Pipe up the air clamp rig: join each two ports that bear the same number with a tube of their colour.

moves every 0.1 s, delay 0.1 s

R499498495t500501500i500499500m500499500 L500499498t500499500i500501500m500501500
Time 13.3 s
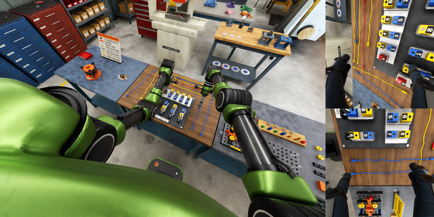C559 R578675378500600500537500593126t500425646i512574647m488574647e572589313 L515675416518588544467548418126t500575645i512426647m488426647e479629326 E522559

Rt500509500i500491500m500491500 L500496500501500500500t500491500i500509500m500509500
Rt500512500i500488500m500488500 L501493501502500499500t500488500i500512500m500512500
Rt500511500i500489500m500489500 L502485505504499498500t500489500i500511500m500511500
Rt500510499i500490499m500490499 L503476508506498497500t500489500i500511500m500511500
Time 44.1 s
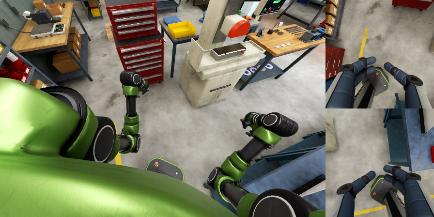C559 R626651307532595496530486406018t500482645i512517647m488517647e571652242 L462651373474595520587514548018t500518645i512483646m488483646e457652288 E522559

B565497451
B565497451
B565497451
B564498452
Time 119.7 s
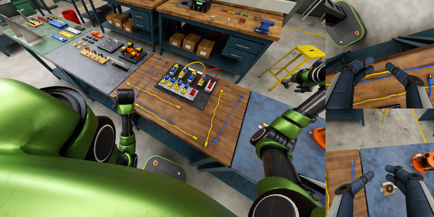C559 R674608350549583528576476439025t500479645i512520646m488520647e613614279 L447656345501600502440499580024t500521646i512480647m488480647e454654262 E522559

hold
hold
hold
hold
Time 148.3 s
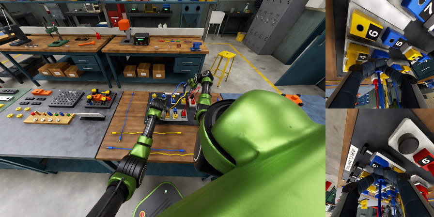C548 R551658440457590490558518420000t500494643i512496641m488514646e560617349 L509658396538585536465478591000t500505642i512504641m488486647e470623278 E462548

Rt500523487m500467481
hold
hold
hold
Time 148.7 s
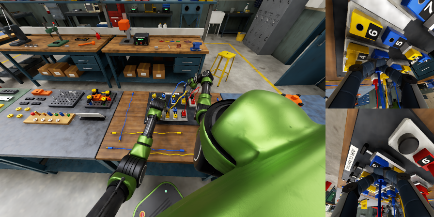C548 R551658440457590490558518420000t500493643i512496641m488514646e560617349 L509658397538585536465478591000t500505642i512504641m488486647e470623278 E462548

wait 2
R499501498t500512494i500494496m500482492 L499502498t500478486i500510494m500527487
R500498498t500501500i500499500m500499500 L500498498500500500500t500490495i500499500m500516493
R500497498501500500500t500499500i500501500m500501500 Lt500506502i500485505m500504498
R500497498501500499500t500498500i500502500m500502500 L500497498t500511503i500481505m500499499
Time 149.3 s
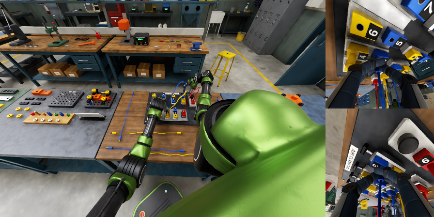C548 R551658439457590489558518420000t500492644i512497642m488515647e560618348 L509657396538585535465478591000t500506642i512502642m488485647e470623277 E462548

R498493497502500495500t500497500i500503500m500503500 L500495498497500504500t500512503m500499499
R497489496503500491500t500497500i500504500 L501492498494500507500t500510503
R496485495504500487500i500503500 L502489499491500510500t500504501m500498500
R497485495504500486500t500497500i500509502m500500499 L502489499489500512500t500499500
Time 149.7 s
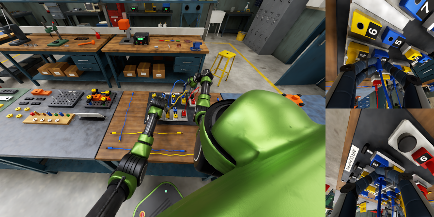C548 R551656439461592491558517421002t500490644i512499642m488518647e559620347 L509657395536587533465480592015t500517646i512486646m488485646e471621278 E462548

R498489496t500496501i500511504m500498500 L502489500489500512500
Rt500496501i500512504m500497500 L502489500490500512500
R499497498500500498500t500497501 L502492499493500508500
Rt500498501i500505502 Lm500501500
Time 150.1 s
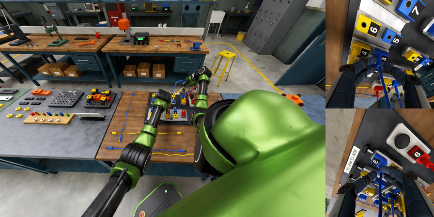C548 R550653438473596494560513421012t500485645i512511645m488516647e556622345 L510653396522595521468487594016t500517646i512484647m488484646e476610284 E462548

R499499498i500503501
hold
hold
Ri500501500
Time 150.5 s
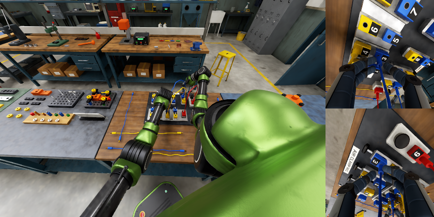C548 R550653438473596494560512421014t500484645i512514647m488515647e555622345 L510653396520596519468489594015t500517646i512484647m488485646e477606286 E462548

Rt500505500i500495500m500495500 L499499499t500495500i500505500m500505500
R500500499 L499499500
R500500499t500505500i500495500m500495500 L498499500t500495500i500505500m500505500
Rt500505500i500495500m500494500 Lt500495500i500505500m500505500
Rt500505500i500495500m500495500 Lt500495500i500505500m500505500
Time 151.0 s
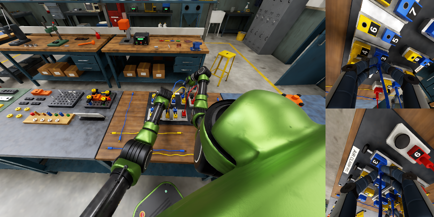C548 R550653438473596494560512421006t500488645i512511647m488511647e555622345 L510653396520596519468488594006t500512646i512489647m488489647e477606286 E462548

Rt500505500i500495500m500494500 Lt500495500i500505500m500499500
R500500499t500505498i500496498m500495498 L499501498t500499499i500501499m500502499
R500502499t500514493i500489495m500487494 L500503498t500490495i500507497m500509496
R500505499t500520489i500485493m500482491 L500505498t500480489i500515493m500519492
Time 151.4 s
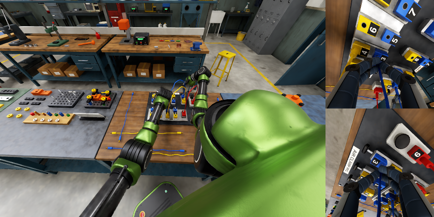C548 R550653438473596494560512421000t500492646i512505646m488508648e555622346 L510653396520596519468488594000t500508646i512493647m488490647e477606287 E462548

R500508499t500522487i500485493m500479490 L500508497t500473483i500521489m500525487
R500511499500501500500t500524485i500485492m500477488 L500511497500500501500t500473481i500520488m500527485
R500515499t500526484i500484491m500475487 L500515498t500472480m500529484
R500519499t500528481i500483489m500473485 L499519499t500473481
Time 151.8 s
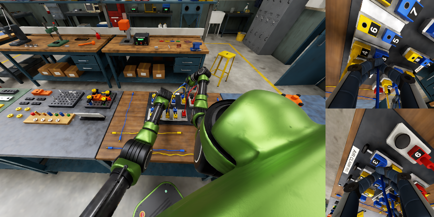C548 R550654439473596494560512421000t500495644i512499644m488508647e555622347 L510654397521596519468488594000t500504643i512500644m488490647e477606288 E462548

R500523500t500529480i500482488m500472484 L498523499t500474482
R500527500i500482489 L498526499
R501531500 L498530499
R501532500 L498531498
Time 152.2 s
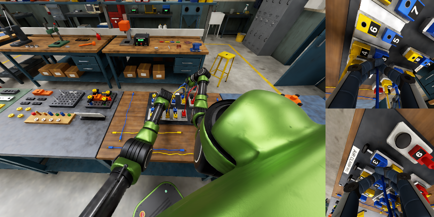C548 R550654441472596495560513421000t500496643i512498643m488507646e556622349 L511655399521596521468487594000t500502642i512501643m488490647e477605290 E462548

R502532500 L498532498
hold
hold
hold
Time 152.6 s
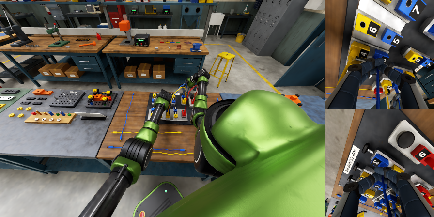C548 R550656442472596496560514421000t500497642i512497643m488504645e556622349 L511656400522595522468486594000t500503642i512501643m488490647e478604291 E462548

hold
R502512499499500499500t500523486i500487492m500480490 L498512498498500501500t500477486i500513492m500526487
R500499499500500500500t500508495i500501498m500493496 L499499498500500501500t500492495i500500498m500512494
R499496499t500489502i500517503m500510501 L499496498t500511502i500485503m500496499
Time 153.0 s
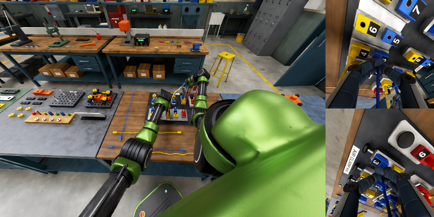C548 R550656441472596496560514421000t500497642i512498643m488504645e556622348 L511655399522595522468486594000t500503642i512501643m488490647e478605290 E462548

R500495498t500482504i500521504m500516502 L499495498t500518504i500481504m500490500
Rt500481504i500519504m500518502 L499495497501500500500t500520504i500483503m500488500
R502495495t500488502i500518504m500517502 L499495496t500513502m500489501
R502493497t500497500i500511502m500508501 L499493496t500504500m500496500
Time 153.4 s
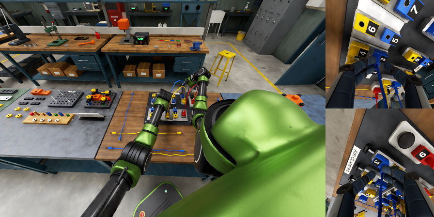C549 R549655438472596496560514421020t500480645i512515646m488518646e555624344 L510654396522595522468486594021t500520646i512483646m488481646e476608285 E462548

R503487499i500503500m500500501 L497487496t500499500
R507475501t500501500m500497500 L494475495m500502500
R510462502i500498500 L491463492500499500500
R513447503501499499500 L485449486m500501500
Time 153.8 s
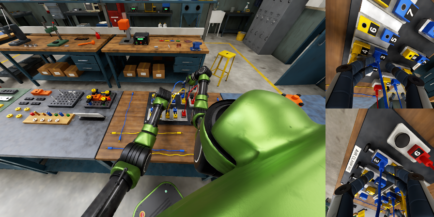C548 R550650438472596496560514421025t500479645i512521646m488521647e555623345 L509649396522595522468486594024t500521646i512480646m488479646e476610285 E462548

R513438502502498499500 L479442480499498501500
R505434501504495497500 L467446471497496501500
R495437500507492495500 L457456463495493501500
R481446498510489492500 L446473454493490500500
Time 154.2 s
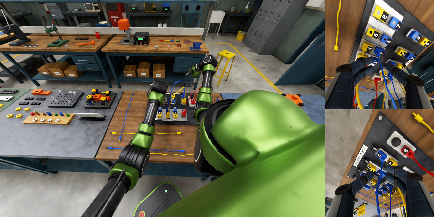C548 R554630440474597498562515423024t500479645i512520647m488520646e558615350 L501632389521595522465487593024t500521646i512480646m488480646e473612284 E462548

R470455496512486490500 L440488447491488500500
R462464494513485489500 L438500442491486500500
R460470492514485489500 L438506439490485500500
R458475491514485489500 L439510438491485499500
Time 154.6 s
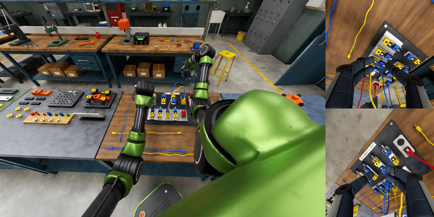C548 R545616439484598508575517436024t500479645i512520647m488520646e554612353 L482628373518597516452494588024t500521646i512480646m488480646e467622279 E462548

R456478490515485490500 L439512437492485499500
R454481489514485490500 L439514437493485499500
R452483488515485490500 L439515438494484499500
R451485486514485490500 L439516438494484499500
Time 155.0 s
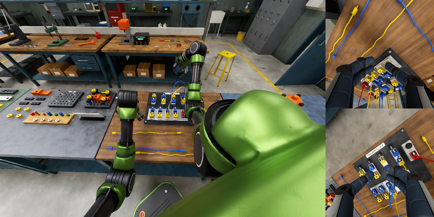C548 R531609437494597523587517453024t500479645i512520647m488520646e545615353 L462631353517598512438502578024t500521646i512480646m488480646e458633269 E462548

R450487486514486490500 L439517438495484498500
R448488485514486491500 L439517437496485499500
R447490484515486491500 L439517437497485499500
R447490483515486491500 L440517437498484500500
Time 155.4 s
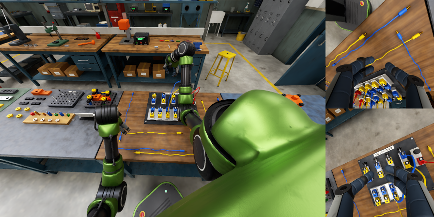C548 R514605433500593538595513470024t500479645i512520647m488520646e535619350 L443637333518598510425506566024t500521646i512480646m488480646e450642257 E462548

R447491483515486491500 L440516437498484500500
R446491483515486491500 L440516438497484501500
R446491483515485491500 L439515438497484501500
R446492483515485491500 L439515438497484501500
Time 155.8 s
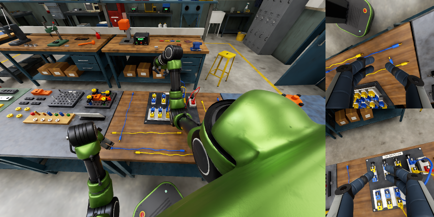C548 R497602429502585553599506487024t500479645i512520647m488520646e525623346 L423642313516598511415508552024t500521646i512480646m488480646e443650243 E462548

R446492483514485491500 L439514438497484502500
R446493483514485491500 L440514438496484503500
R446492483514485490500 L440514438496484503500
R447493483515485490500 L441515437495484503500
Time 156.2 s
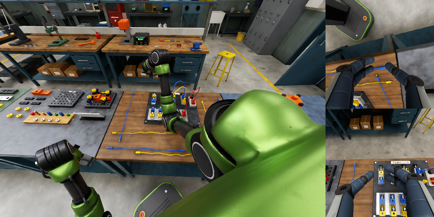C548 R479599424500575567600496505024t500479645i512520647m488520646e516626341 L403647293512599511407508535024t500521646i512480646m488480646e440654230 E462548

R448493482515486490500 L442515436495484503500
R449493482515486491500 L443515435495483504500
R452493482514486491500 L444515434495483504500
R455493483514485491500 L445515434495483504500
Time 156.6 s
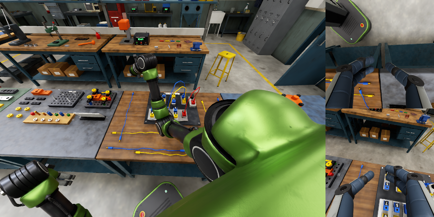C548 R462597419496563578597483519024t500479645i512520647m488520646e507628335 L384651272508599508402507517024t500521646i512480646m488480646e439655221 E462548

R460494484514486491500 L445515435495483505500
R465495486514487491500 L446515438496484505500
R471496488513489493500 L450514442496485505500
R479497491510491494500 L460511453497488504500
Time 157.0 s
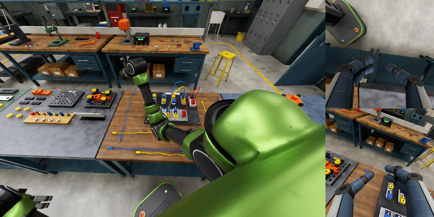C548 R448595415489550586590469530024t500479645i512520647m488520646e501630330 L366656252503600505400503498024t500521646i512480646m488480646e439656216 E462548

R486497494507494496500 L471507466497491503500
R493498497504496498500 L483504480
L492502490499497502500
R500500499
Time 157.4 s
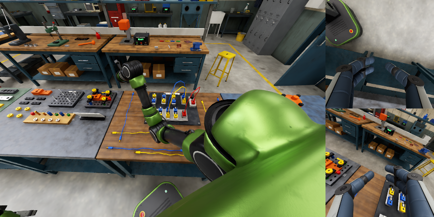C548 R443594413485544589586462533024t500479645i512520647m488520646e499631328 L357659241500600502401500488024t500521646i512480646m488480646e437656214 E462548

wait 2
L501499500
hold
L501499501
R502500500 L502499501
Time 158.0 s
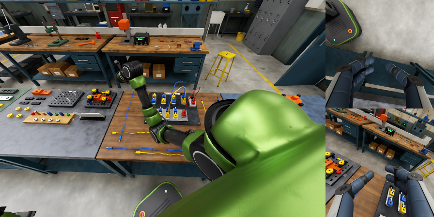C548 R443594413484544589586462534024t500479645i512520647m488520646e499631327 L357659240499600502401499488024t500521646i512480646m488480646e438656214 E462548

hold
hold
R502499500 L501500500
hold
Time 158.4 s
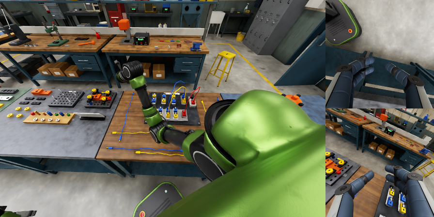C548 R443594413484544589586462534024t500479645i512520647m488520646e499631327 L357659241499600502401499488024t500521646i512480646m488480646e438656214 E462548

hold
B500499499
B498494491
B493484475
B487473457
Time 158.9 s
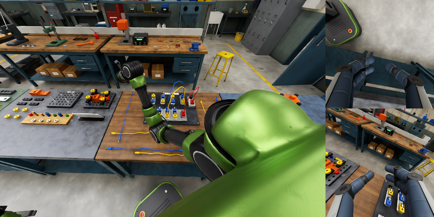C548 R444594413485544589586462534024t500479645i512520647m488520646e500631328 L357659241499600502401499488024t500521646i512480646m488480646e439656214 E462548

B483465444
B481461439
B482462441
B485469451
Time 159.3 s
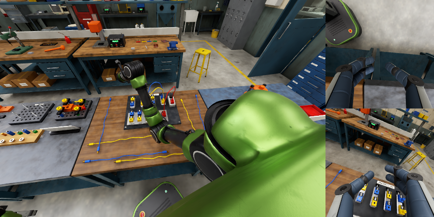C548 R444594413484544588586463534024t500479645i512520647m488520646e495631326 L357659241498600502401499488024t500521646i512480646m488480646e435656211 E462548

B490480466
B495491484
B498492487
B498483474
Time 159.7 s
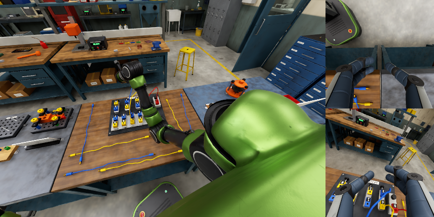C548 R442594413484544588586463534024t500479645i512520647m488520646e497631327 L356659241498600502401499487024t500521646i512480646m488480646e436656213 E462548

B495470456
B493460444
B492456439
B492458441
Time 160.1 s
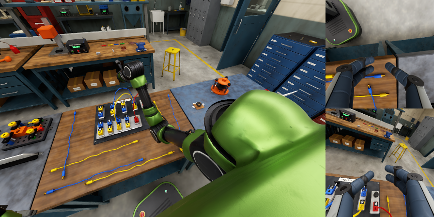C548 R445594414485544589586462534024t500479645i512520647m488520646e497631326 L358659242499600502401499488024t500521646i512480646m488480646e438656211 E462548

B493467452
B496479469
B498492487
hold
